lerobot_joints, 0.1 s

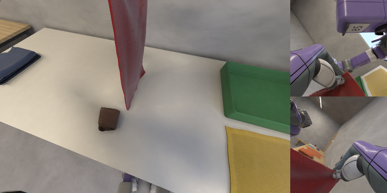R joints 118 26 -52 71 115 -56 -31, 602 26 490, 20 64 -74, 22 71 67, 0, tips 16 42 125, 22 54 127, 2 48 124, -12 47 122. L joints 101 45 -30 102 140 -75 -32, 389 78 483, -13 -66 -74, 14 73 -67, 0, tips 15 -37 124, 21 -51 126, 5 -52 127, -12 -47 122. Torso joints 418. Base. Head 5 58. Camera 160 6 484, 53 5 -85, 9 -100 0
{"right_j1.pos": 117.8, "right_j2.pos": 26.3, "right_j3.pos": -52.1, "right_j4.pos": 71.3, "right_j5.pos": 115.5, "right_j6.pos": -56.0, "right_j7.pos": -31.4, "right_grip.pos": 0, "right_thumb_x.pos": 15.7, "right_thumb_y.pos": 41.6, "right_thumb_z.pos": 125.1, "right_index_x.pos": 21.6, "right_index_y.pos": 53.6, "right_index_z.pos": 126.6, "right_middle_x.pos": 2.5, "right_middle_y.pos": 47.8, "right_middle_z.pos": 124.5, "right_ring_x.pos": -12.3, "right_ring_y.pos": 47.1, "right_ring_z.pos": 121.7, "left_j1.pos": 101.4, "left_j2.pos": 45.3, "left_j3.pos": -30.5, "left_j4.pos": 101.8, "left_j5.pos": 139.8, "left_j6.pos": -75.4, "left_j7.pos": -32.5, "left_grip.pos": 0, "left_thumb_x.pos": 14.7, "left_thumb_y.pos": -36.8, "left_thumb_z.pos": 124.4, "left_index_x.pos": 21.2, "left_index_y.pos": -51.2, "left_index_z.pos": 125.8, "left_middle_x.pos": 4.6, "left_middle_y.pos": -52.0, "left_middle_z.pos": 127.5, "left_ring_x.pos": -12.1, "left_ring_y.pos": -47.1, "left_ring_z.pos": 122.1, "t1.pos": 417.7, "forward.pos": 0.0, "left.pos": 0.0, "turn_left.pos": 0.0, "pan.pos": 5.1, "tilt.pos": 58.0}

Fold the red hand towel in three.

{"right_j1.pos": 117.5, "right_j2.pos": 26.8, "right_j3.pos": -51.9, "right_j4.pos": 71.9, "right_j5.pos": 115.6, "right_j6.pos": -56.0, "right_j7.pos": -31.4, "right_grip.pos": 0, "right_thumb_x.pos": 21.4, "right_thumb_y.pos": 83.7, "right_thumb_z.pos": 99.6, "right_index_x.pos": 18.5, "right_index_y.pos": 24.2, "right_index_z.pos": 111.4, "right_middle_x.pos": 5.5, "right_middle_y.pos": 37.3, "right_middle_z.pos": 117.9, "right_ring_x.pos": -12.3, "right_ring_y.pos": 47.4, "right_ring_z.pos": 121.7, "left_j1.pos": 101.2, "left_j2.pos": 45.2, "left_j3.pos": -30.6, "left_j4.pos": 102.2, "left_j5.pos": 139.5, "left_j6.pos": -74.9, "left_j7.pos": -32.4, "left_grip.pos": 0, "left_thumb_x.pos": 20.6, "left_thumb_y.pos": -78.2, "left_thumb_z.pos": 101.4, "left_index_x.pos": 18.4, "left_index_y.pos": -26.1, "left_index_z.pos": 112.5, "left_middle_x.pos": 5.3, "left_middle_y.pos": -34.9, "left_middle_z.pos": 118.0, "left_ring_x.pos": -12.0, "left_ring_y.pos": -47.4, "left_ring_z.pos": 122.0, "t1.pos": 417.7, "forward.pos": -0.1, "left.pos": 0.0, "turn_left.pos": 0.0, "pan.pos": 5.1, "tilt.pos": 58.0}
